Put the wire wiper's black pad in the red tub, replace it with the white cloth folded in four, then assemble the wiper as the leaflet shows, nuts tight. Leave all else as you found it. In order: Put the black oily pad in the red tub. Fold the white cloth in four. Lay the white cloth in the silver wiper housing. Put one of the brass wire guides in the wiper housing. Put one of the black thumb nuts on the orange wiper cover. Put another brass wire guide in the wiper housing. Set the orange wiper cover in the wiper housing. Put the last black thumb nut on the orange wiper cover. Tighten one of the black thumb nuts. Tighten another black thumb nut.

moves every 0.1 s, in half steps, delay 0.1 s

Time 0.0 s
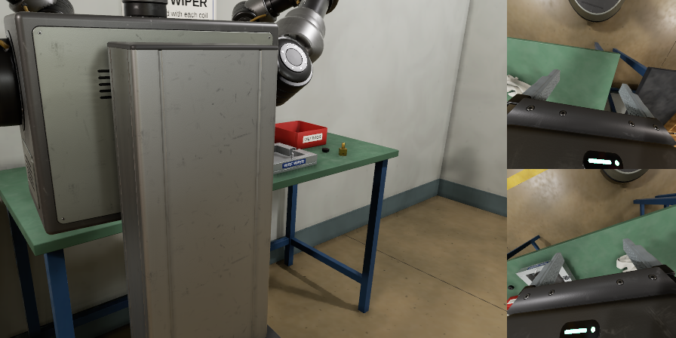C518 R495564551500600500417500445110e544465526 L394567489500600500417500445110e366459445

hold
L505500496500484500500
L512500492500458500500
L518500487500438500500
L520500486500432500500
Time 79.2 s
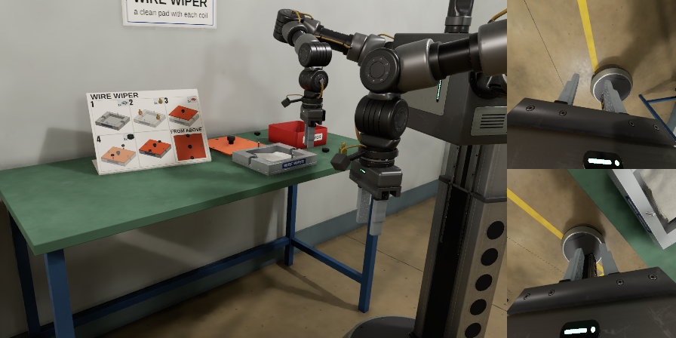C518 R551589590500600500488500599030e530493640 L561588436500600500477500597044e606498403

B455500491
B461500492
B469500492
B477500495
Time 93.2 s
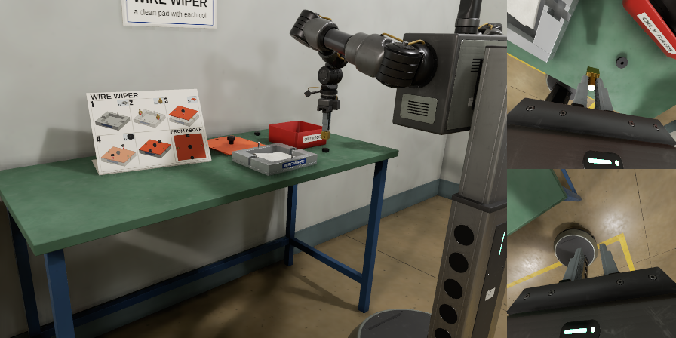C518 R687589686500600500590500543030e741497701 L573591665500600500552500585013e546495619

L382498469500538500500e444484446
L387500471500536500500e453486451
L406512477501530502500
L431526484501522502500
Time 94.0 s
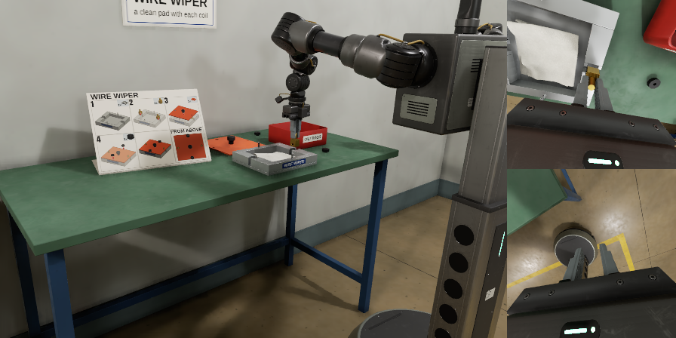C518 R687589686500600500590500543030e741497701 L544599658500600500577500564013e530498606

hold
hold
hold
L500502500
L500506500
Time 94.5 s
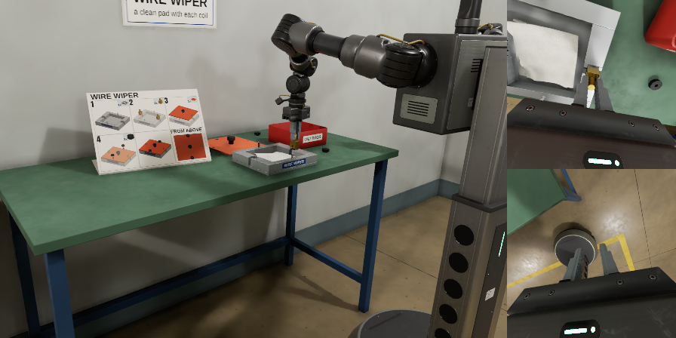C518 R687589686500600500590500543030e741497701 L544599658500600500577500564013e530499606

L502508499
L502508499
L500506500
hold
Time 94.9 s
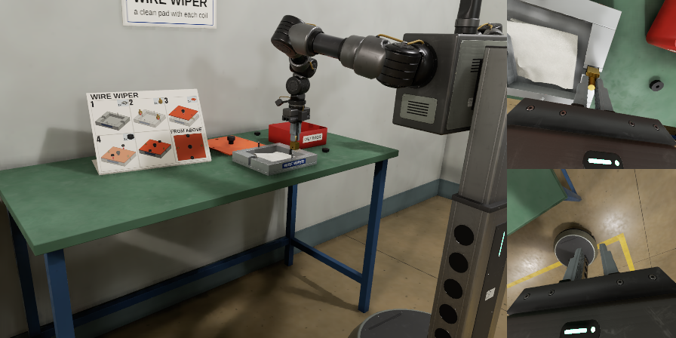C518 R687589686500600500590500543030e741497701 L544601658500600500577500564013e530500606

hold
hold
L498498501500498500500
L496494502
L496498502
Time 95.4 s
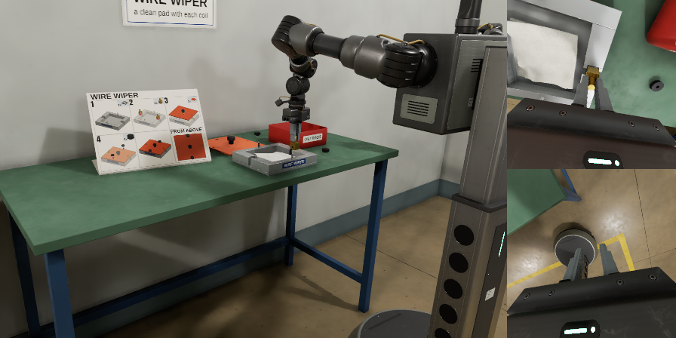C518 R687589686500600500590500543030e741497701 L544601658500600500576500565013e530500606

L498502501
L502504499
hold
hold
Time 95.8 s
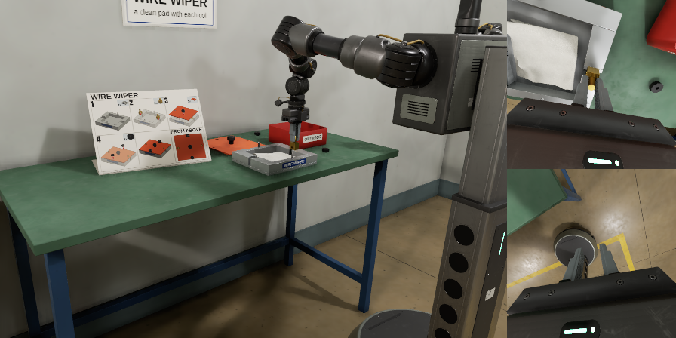C518 R687589686500600500590500543030e741497701 L543601658500600500576500565013e530501606

hold
L500516500
L500530500
L500536500
L500526500
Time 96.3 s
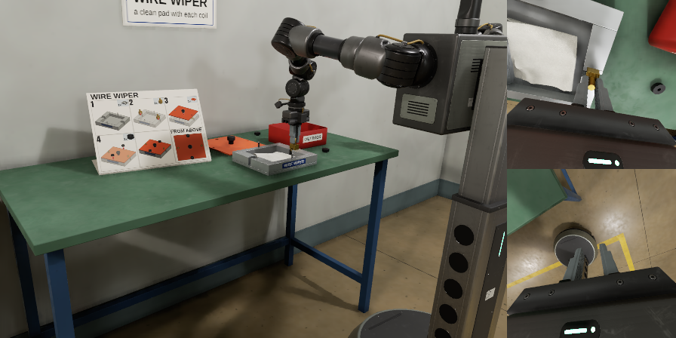C518 R687588685500600500590500543030e741497701 L543604658500600500576500565013e530503607

L499516498
L499510498
hold
hold
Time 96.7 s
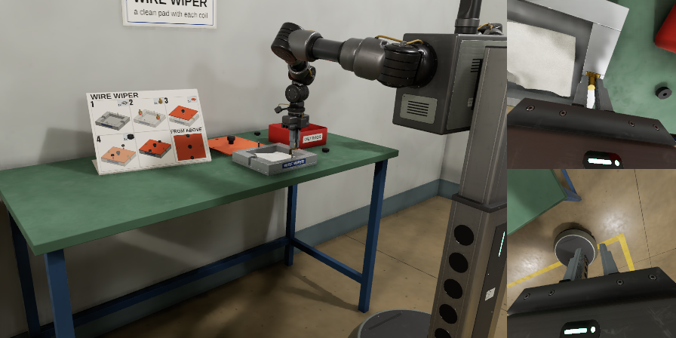C518 R687589686500600500590500543030e741497701 L543608658500600500576500565013e530506608

L500500500
hold
hold
L500502500500500500523
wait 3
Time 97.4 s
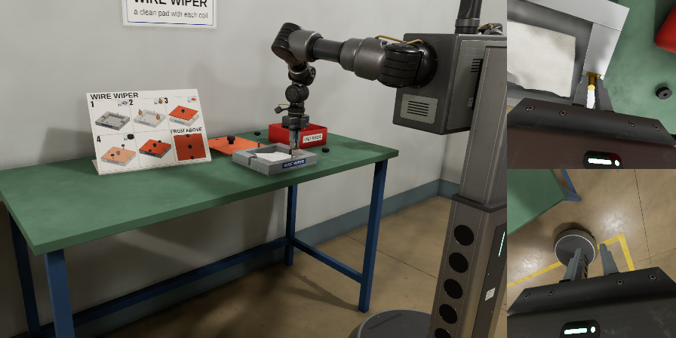C518 R687589685500600500590500543030e741497701 L543608658500600500576500565015e530506608

hold
hold
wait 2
L503454501500500500520
L507414506500496500500
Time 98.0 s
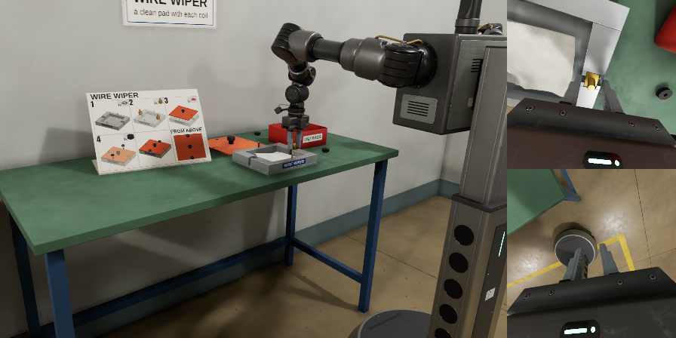C518 R687589686500600500590500543030e741497701 L543609658500600500576500565036e530506608

L524408520502474499500
L546440532500450500500
L563474546500428500500
L573492557500418500500e555514556
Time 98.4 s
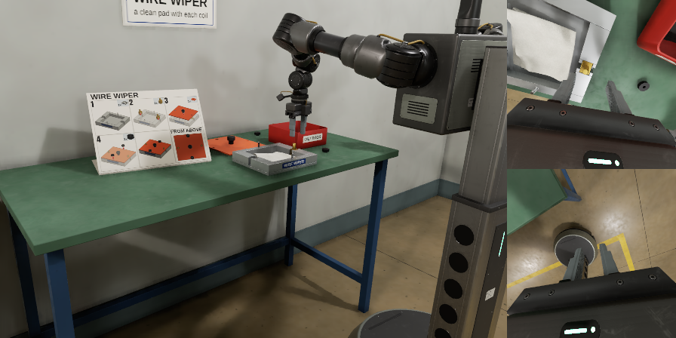C518 R687588685500600500590500543030e741497701 L547595661500600501565500576056e532498608

L576502560500414500500
L579502561500414500500
L580502558500414500500
L579502556500414500500e575516553
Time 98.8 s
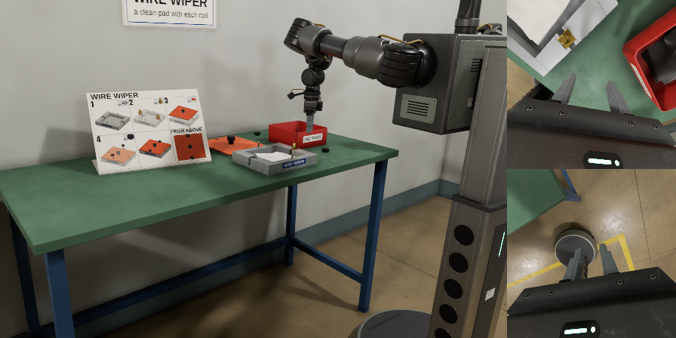C518 R687589686500600500590500543030e741497701 L561594672500600500516500599056e542502618

L576504555500414500500e581512551
L568508552500418500500
L552518540500440500500
L533530524500464500500
